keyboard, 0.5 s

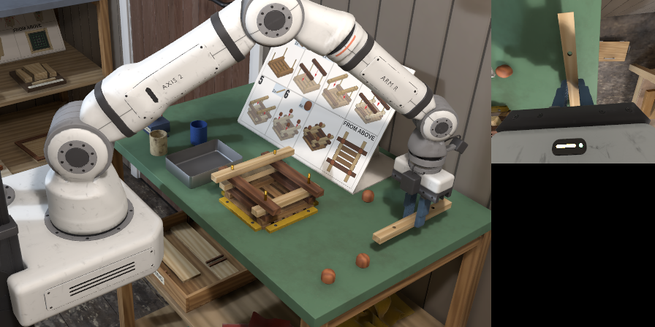R 364 774 1066, 0 100 -1, 60 0 -80, 19. Base. Camera 828, 2 53 85, 100 -3 0

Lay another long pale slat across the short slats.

> a120 r36 w11 x18
